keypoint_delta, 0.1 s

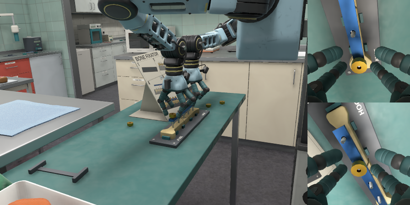R 135 302 1008, 0 100 0, 60 0 -80, 37, tips 19 -26 111, 19 26 111, -19 26 131, -19 -26 131. L 60 301 878, 0 100 0, 78 0 -63, 36, tips 19 26 110, 19 -26 110, -19 -26 131, -19 26 131. Base. Camera 1239, -2 29 96, 100 5 0

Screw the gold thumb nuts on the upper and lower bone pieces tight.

R491499506475501473525501528t500500500i500500500m500501500r500499500 L489500504513501533488501467t500499500i500499500m500500500r500500500 B500500500
